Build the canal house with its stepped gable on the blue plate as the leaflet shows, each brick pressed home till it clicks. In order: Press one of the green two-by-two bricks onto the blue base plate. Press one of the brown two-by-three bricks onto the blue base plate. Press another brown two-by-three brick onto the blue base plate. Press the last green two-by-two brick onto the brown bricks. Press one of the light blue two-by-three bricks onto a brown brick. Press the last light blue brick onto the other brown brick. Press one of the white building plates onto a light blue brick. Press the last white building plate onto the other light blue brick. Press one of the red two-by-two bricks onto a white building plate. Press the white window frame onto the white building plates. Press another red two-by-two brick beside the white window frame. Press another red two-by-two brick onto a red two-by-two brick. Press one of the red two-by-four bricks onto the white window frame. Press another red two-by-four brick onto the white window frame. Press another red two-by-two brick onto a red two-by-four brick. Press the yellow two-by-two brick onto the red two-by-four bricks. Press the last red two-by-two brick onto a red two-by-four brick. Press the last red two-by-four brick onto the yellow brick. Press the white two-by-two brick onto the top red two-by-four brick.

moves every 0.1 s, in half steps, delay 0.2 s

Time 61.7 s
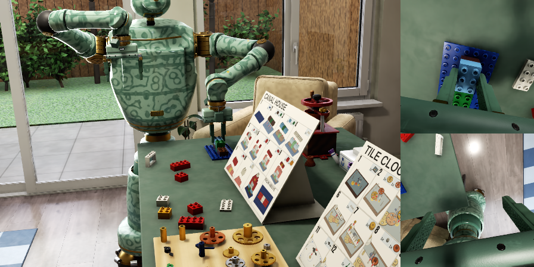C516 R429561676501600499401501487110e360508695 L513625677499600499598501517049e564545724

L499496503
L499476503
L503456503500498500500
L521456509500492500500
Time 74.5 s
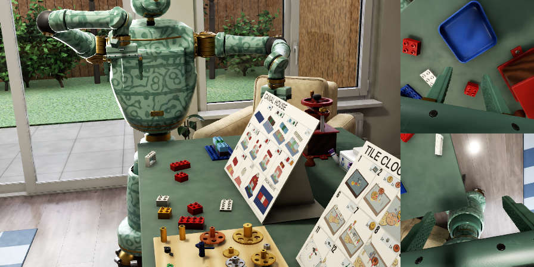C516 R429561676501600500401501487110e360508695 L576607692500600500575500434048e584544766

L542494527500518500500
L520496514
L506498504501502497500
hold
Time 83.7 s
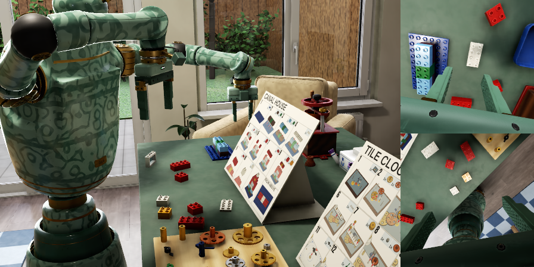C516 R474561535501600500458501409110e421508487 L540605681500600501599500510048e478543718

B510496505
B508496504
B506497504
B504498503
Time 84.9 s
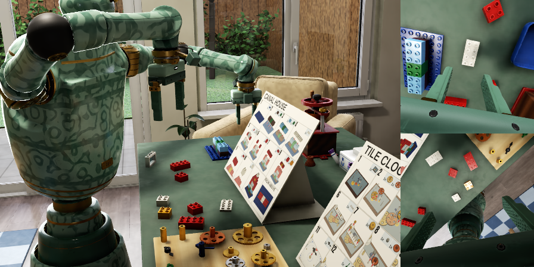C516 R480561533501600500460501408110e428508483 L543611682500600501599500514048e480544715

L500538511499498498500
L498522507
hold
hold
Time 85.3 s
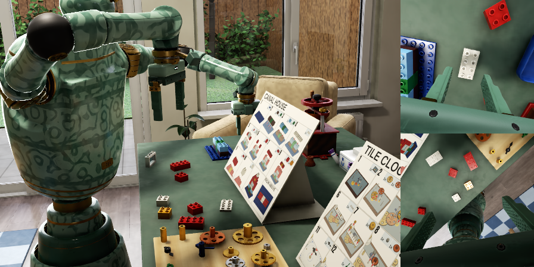C516 R480561533501600500460501408110e428508483 L543621684500600500599500515048e480546715

hold
L502510499
L502524499
L500532500
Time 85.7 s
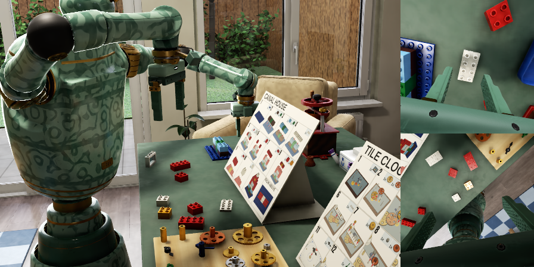C516 R480561533501600500460501408110e428508483 L543623684500600500599500515048e480546714

L500536500
L502532499
L500528500
L500516500
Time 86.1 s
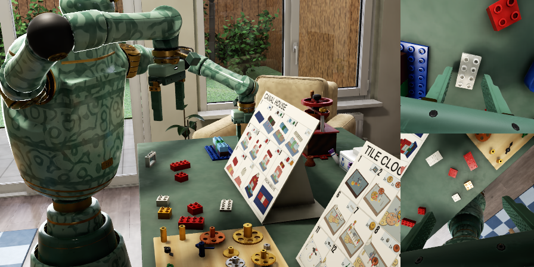C516 R480561533501600500460501408110e428508483 L544630684500600500599500516048e482549713

hold
hold
L499498498500500500460
L500498500500500500460
L500498500499500498460
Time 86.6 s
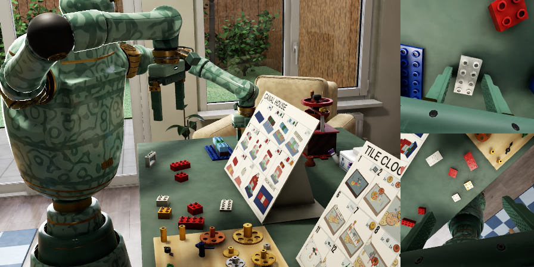C516 R480561533501600500460501408110e428508483 L544632684500600500599500516048e483549712

hold
L498496501
L497480499
L495458498
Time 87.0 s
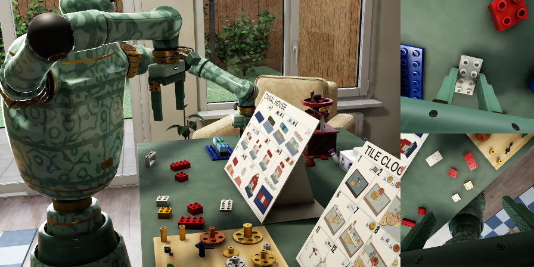C516 R480561533501600500460501408110e428508483 L544632684501600500599499516031e482549713

L478446493
L456442487499500503500
L433454481499498503500
L413466475
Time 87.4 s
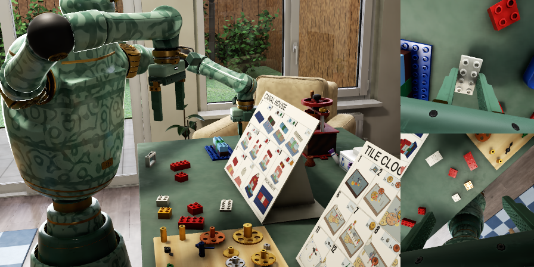C516 R480561533501600500460500408110e428508483 L541623683501600500599499515031e478545717

L408480473
L410492472499498503500
L428502479
L449508485
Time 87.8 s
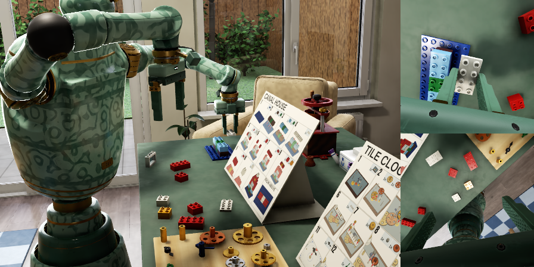C516 R480561533501600500460501408110e428508483 L523617678501600500599499516031e467541723

L474508493
L490504497
hold
hold
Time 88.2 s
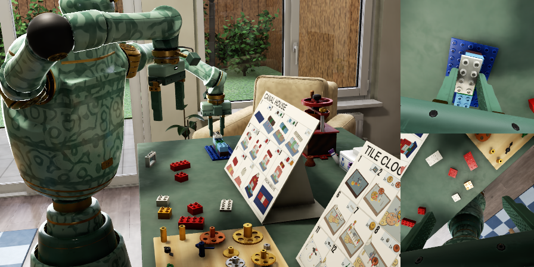C516 R480561533501600500460500408110e428508483 L514618676500600500599500517031e464540724

L508504499
L514510497502500499500
L510510498
hold
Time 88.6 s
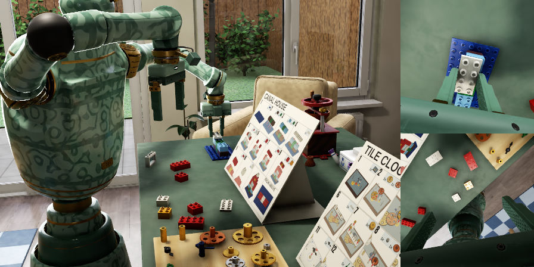C516 R480561533501600500460501408110e428508483 L515619675500600500599500517031e466541723

L500500500
L500502500
hold
L499500498
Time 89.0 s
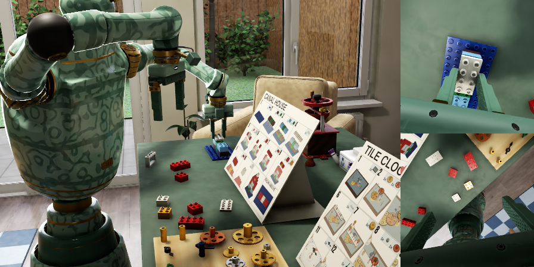C516 R480561533501600500460501408110e428508483 L516620675500600500599500517031e466541723

hold
L500498500
hold
L499500503
hold
L497500499
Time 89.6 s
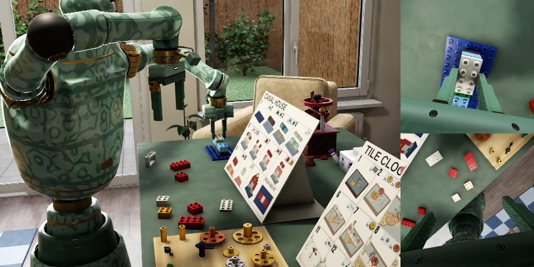C516 R480561533501600500460501408110e428508483 L516620675500600500599500517031e466541723

hold
L499500498
L500500500
hold
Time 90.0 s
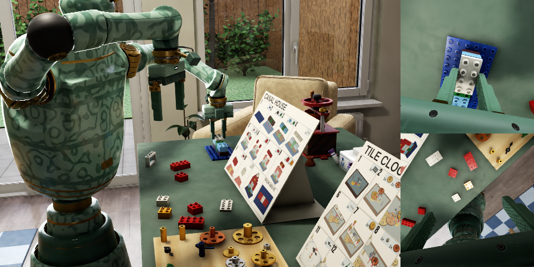C516 R480561533501600500460501408110e428508483 L516620675500600500599500517031e467541723

L501506502
L500510500
L498516501
L498522501
L498522501
L498516501
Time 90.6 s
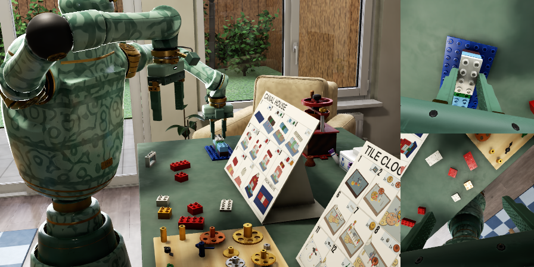C516 R480561533501600500460501408110e428508483 L516621675501600500599499517031e467541723

L498504501
L498494501
L500492500
L500492500
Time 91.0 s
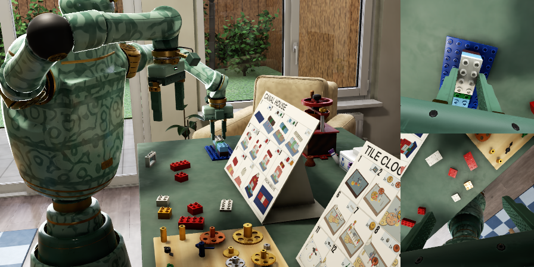C516 R480561533501600500460500408110e428508483 L516621675500600500599500517031e467541723

hold
hold
L498504501
L498506501500500500518
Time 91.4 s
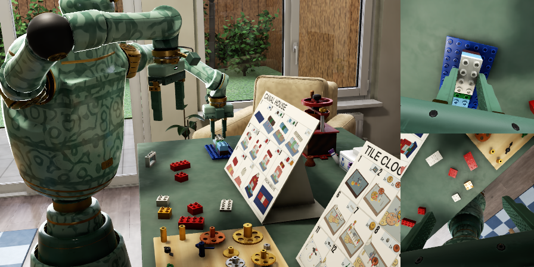C516 R480561533501600500460500408110e428508483 L516620675500600501599500517031e467541723

L498504501
hold
hold
L499496498
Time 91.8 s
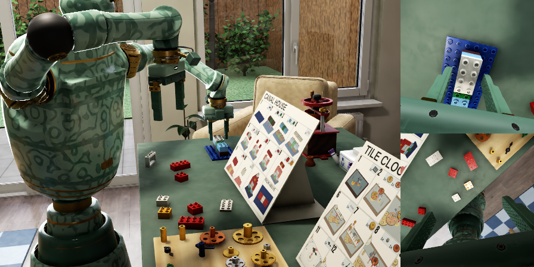C516 R480561533501600500460501408110e428508483 L516621675500600501599500517049e467541723

L500478496
L499460487
L500460466500502500500
L500468440500504500500
L502476416500506500500
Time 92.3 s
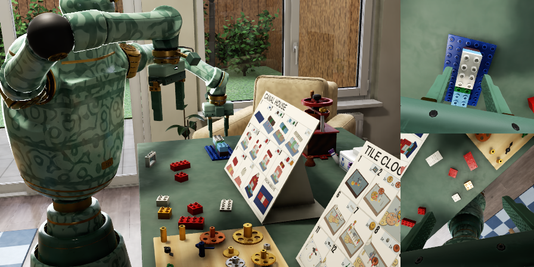C516 R480561533501600500460500408110e428508483 L516616673500600501599500517049e467541722

L501482403500508500500
L501486397500508500500e575520450
L500488395500506500500e577512443
L502488394500506500500e579508431
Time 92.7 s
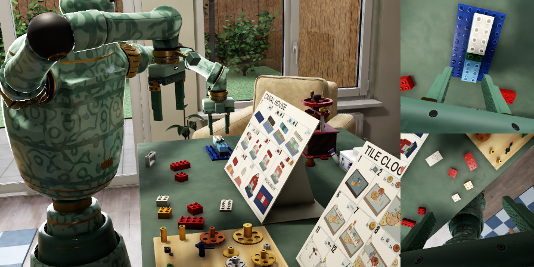C516 R480561533501600500460500408110e428508483 L516611654500600501599500512049e481546714

L500490395500506500500e573510427
L500492395498508501500
L502494394498508501500
L501496397499506498500
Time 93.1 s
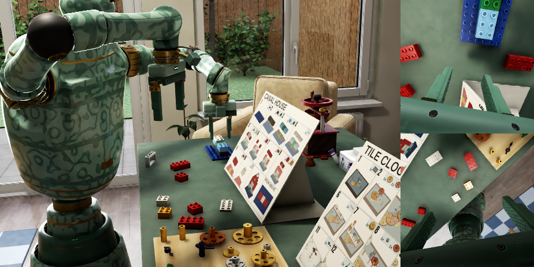C516 R480561533501600500460500408110e428508483 L516609631500600501600500507049e497548698

L500500395499506498500
L501502397497506499500
L501506397497508499500
L501510397499508498500
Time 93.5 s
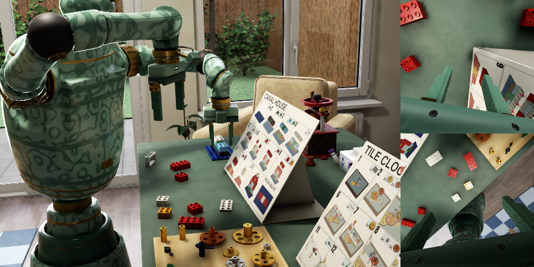C516 R480561533501600500460500408110e428508483 L516608608500600501600500502049e508549677

L501512397500506500500
L501516397498506501500
L501520397497508499500
L502522399497508499500
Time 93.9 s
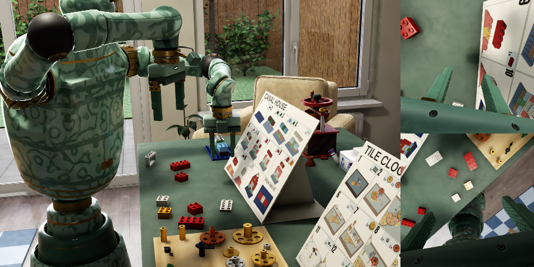C516 R480561533501600500460500408110e428508483 L515611585499600501600501497049e512552654

L503526400499508498500
L504528404499506498500
L502528411497506499500
L501528431497506499500
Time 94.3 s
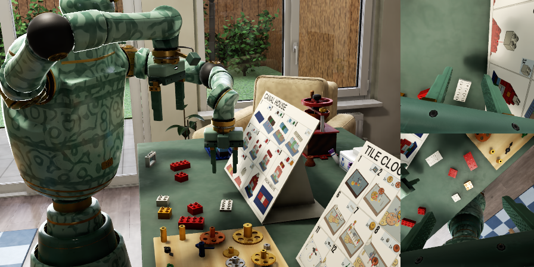C516 R480561533501600500460500408110e428508483 L515616562500600501600501491049e508556631

L502524454
L502516478
L502506495
hold
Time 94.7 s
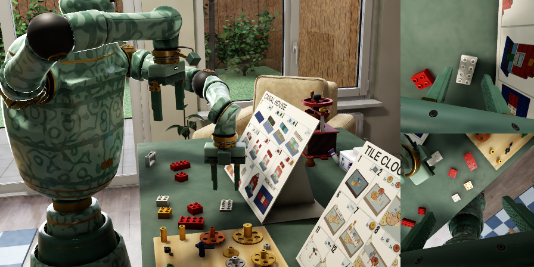C516 R480561533501600500460500408110e428508483 L515621549499600501599501488049e503559619

hold
hold
hold
hold
L501500502
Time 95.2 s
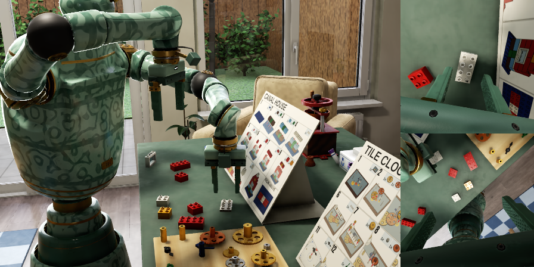C516 R480561533501600500460501408110e428508483 L516622548500600500599500488049e503559620

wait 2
L500498500
hold
L497504499
L497518497
L497528497500502500500
L496532495
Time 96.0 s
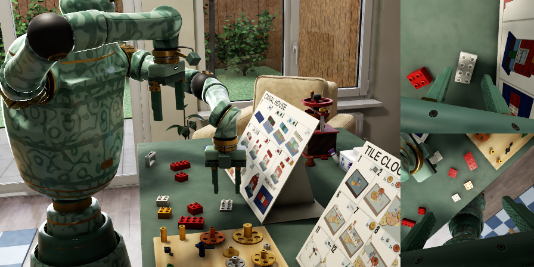C516 R480561533501600500460501408110e428508483 L516624548500600500599500488049e503560619

L497532497
L497530497
L497524499
hold
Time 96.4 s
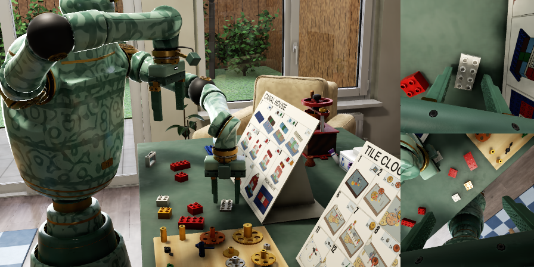C516 R480561533501600500460501408110e428508483 L515631547499600500599501488049e501564617

hold
hold
L500498500498500501460
L500498500498500501460
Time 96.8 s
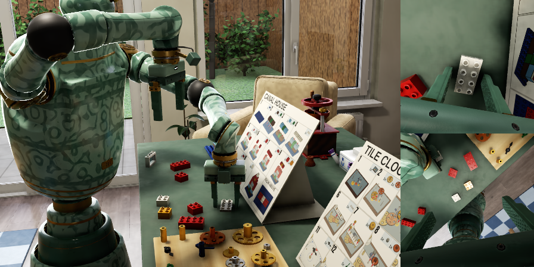C516 R480561533501600500460501408110e428508483 L515632547500600500599500488049e500565617

L498500501500500500469
hold
L499488503
L500470504
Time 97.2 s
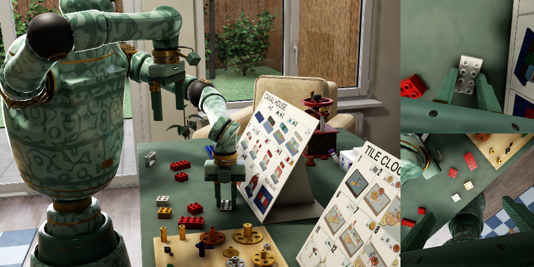C516 R480561533501600500460501408110e428508483 L515632547499600500599501488031e501565617

L499454515500498500500
L501446536500494500500
L500448560500494500500
L500460584500494500500
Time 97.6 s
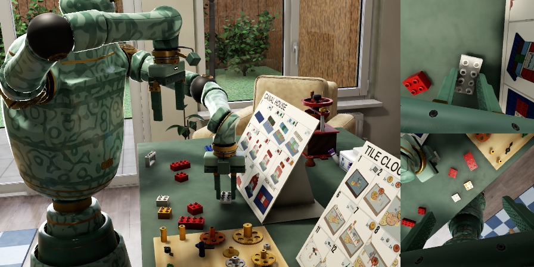C516 R480561533501600500460501408110e428508483 L515624551500600499599500489031e505561623

L501472598501492502500
L501480604501492502500
L500488605503492501500
L499490603503492501500
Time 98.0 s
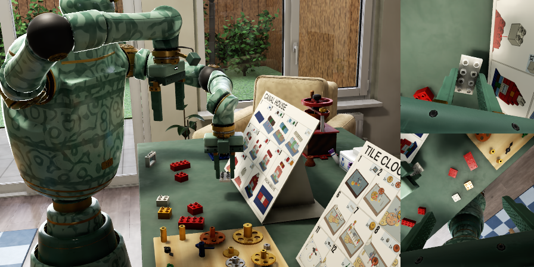C516 R480561533501600500460501408110e428508483 L516617571501600499600499495031e511556644

L501490603501492502500
L502492606501492502500
L502494606503492501500
L501496604503494501500
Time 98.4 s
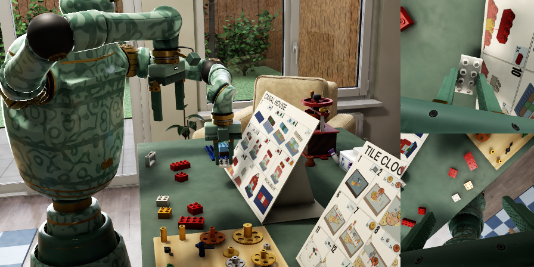C516 R480561533501600500460501408110e428508483 L517615593501600499600499501031e510554666

L500496605501494502500
L500498605501492502500
L501498604501492502500
L501500604503492501500
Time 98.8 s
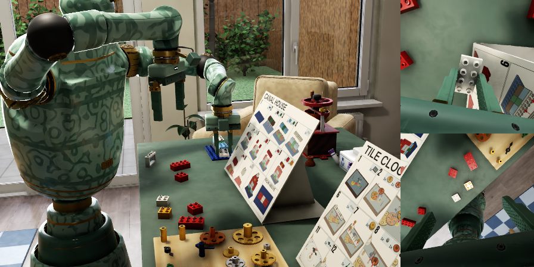C516 R480561533501600500460501408110e428508483 L517614616500600499600500506031e503552688

L501500604502492499500
L501500603500492500500
L499502599500494500500
L500502594500494500500
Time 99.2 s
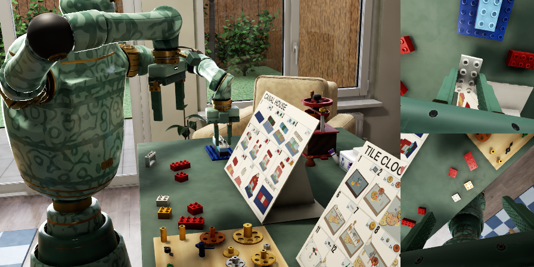C516 R480561533501600500460501408110e428508483 L518614639500600499599500512031e490549706

L502506583503494501500
L501512564503494501500
L499512537
L499504515
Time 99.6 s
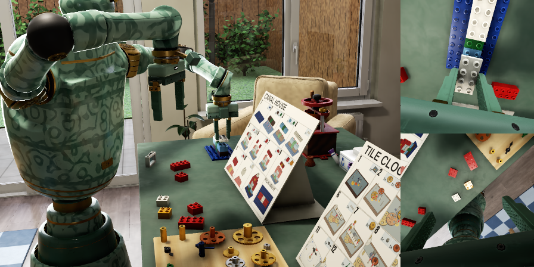C516 R480561533501600500460501408110e428508483 L519616657500600500599500516031e479546716

hold
hold
hold
hold
hold
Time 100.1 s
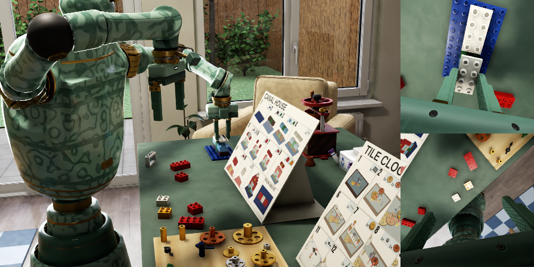C516 R480561533501600500460501408110e428508483 L519616659500600500599500517031e478545717

L499500498
hold
L497498499
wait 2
L498512501499500498500
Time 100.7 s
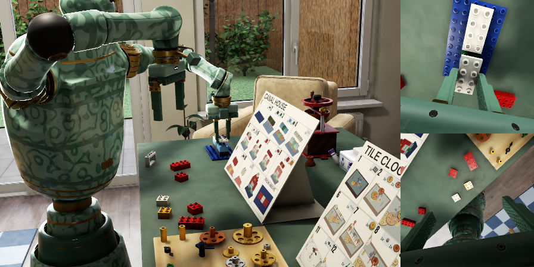C516 R480561533501600500460501408110e428508483 L519616659500600500599500517031e478545716

L497522503497500499500
L498516505
hold
L499500503
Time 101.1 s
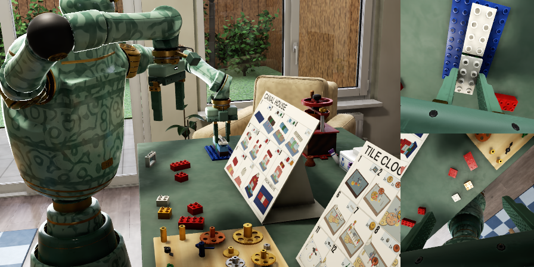C516 R480561533501600500460500408110e428508483 L518620659500600499599500517031e477546717

hold
L500502500
hold
hold
hold
